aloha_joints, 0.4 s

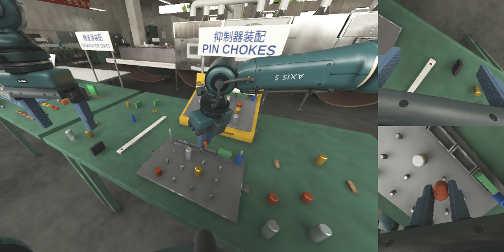R joints 119 20 -104 103 -71 74 42, 423 -9 959, 14 10 -98, 61 -80 0, 21. L joints 144 69 -112 113 119 -110 45, 340 327 1060, 0 0 -100, 0 100 0, 110. Torso joints 281. Base. Head 6 34. Camera 117 9 1227, 82 8 -57, 10 -99 0
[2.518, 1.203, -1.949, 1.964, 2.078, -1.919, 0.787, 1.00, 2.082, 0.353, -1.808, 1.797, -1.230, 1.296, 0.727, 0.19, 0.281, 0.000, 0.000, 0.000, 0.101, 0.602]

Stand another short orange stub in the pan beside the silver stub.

[2.520, 1.200, -1.947, 1.960, 2.081, -1.921, 0.786, 1.00, 2.046, 0.161, -1.821, 1.785, -1.270, 1.203, 0.852, 0.00, 0.280, 0.000, 0.000, 0.000, 0.102, 0.602]
